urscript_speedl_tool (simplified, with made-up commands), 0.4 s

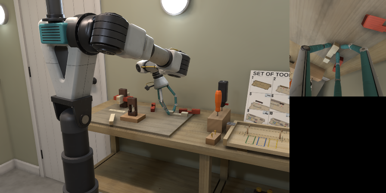R 129 472 1426, 30 95 -13, 38 0 93, 33, tips 0 -32 200, 16 10 199, -15 9 200. Base. Camera 505, -1 26 97, 100 3 0

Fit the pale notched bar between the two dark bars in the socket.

speedl(in_tool([0.000, 0.000, 0.000, 0.00, 0.00, 0.00]), a=5)
rq_move(229)
set_thumb([0.000, 0.013, 0.000])
set_index([-0.013, -0.010, 0.000])
set_middle([0.012, -0.007, 0.000])
set_base([0.000, 0.000, 0.000])
